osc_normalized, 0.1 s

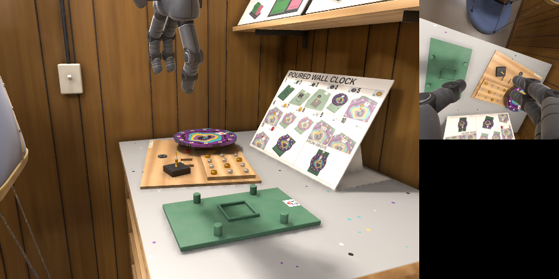R 519 -143 293, 1 30 -95, -25 92 29, 84, tips 0 -54 177, 15 53 178, -15 52 178. Camera 385 -804 337, 29 92 -27, 95 -30 0

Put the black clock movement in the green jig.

[0.042, 0.112, -0.042, -0.055, -0.002, 0.008, -0.11, 0.000, 0.000, 0.000, 0.000, 0.000, 0.000, 0.000, 0.000, 0.000]
